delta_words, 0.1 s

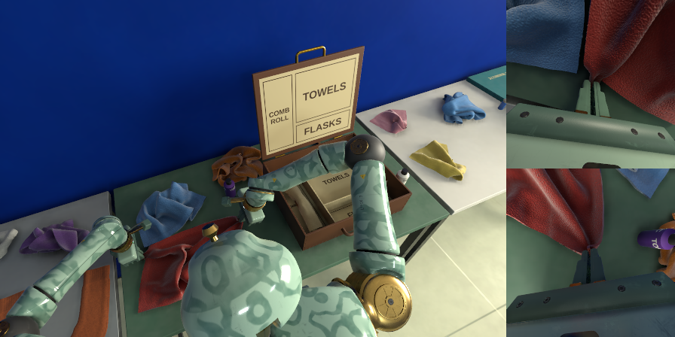R -77 849 520, -34 93 14, -36 -26 89, 3. L -424 906 418, 5 99 12, 41 9 -91, 4. Base. Camera 924, -3 75 66, 100 5 0

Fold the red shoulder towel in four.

R right 0 tipaway 0 open 1 L right 3 up 11 near 2 tipaway 0 close 4
